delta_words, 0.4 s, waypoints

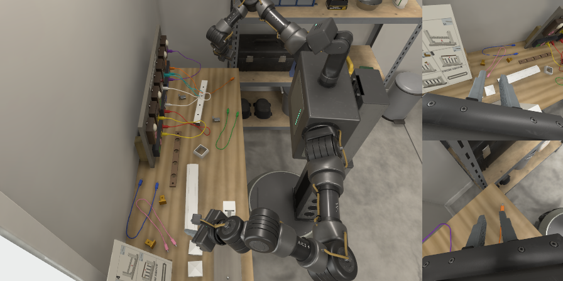R 91 1154 1404, 24 87 43, 87 0 -49, 26. L -62 925 339, -61 71 36, 50 0 87, 26. Base. Camera 2101, 0 81 59, 100 0 0

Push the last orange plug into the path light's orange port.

R right 29 down 118 away 8 tipnear 2 cw 17 tipleft 1 L right 0 B500500500
